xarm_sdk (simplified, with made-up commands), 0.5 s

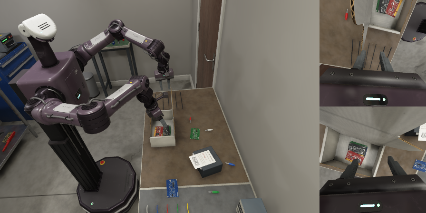R 557 -82 187, 32 5 -95, 38 -92 8, 77. L 587 160 236, 1 0 -100, -99 -13 -1, 36. Base. Camera 605 -809 929, -5 75 -66, 100 -1 -9
right.set_servo_cartesian([557.2, -82.3, 187.1, 175.3, -18.1, 23.8])
right.set_gripper_position(593)
left.set_servo_cartesian([587.4, 159.6, 236.3, -179.5, 0.1, -82.8])
left.set_gripper_position(277)
base.move(0.0, 0.0, 0.0)

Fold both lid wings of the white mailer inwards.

right.set_servo_cartesian([552.8, -136.9, 223.8, 174.1, -10.6, 42.9])
right.set_gripper_position(485)
left.set_servo_cartesian([625.2, 139.5, 249.0, -180.6, 5.0, -89.9])
left.set_gripper_position(261)
base.move(0.2, -0.1, 0.0)
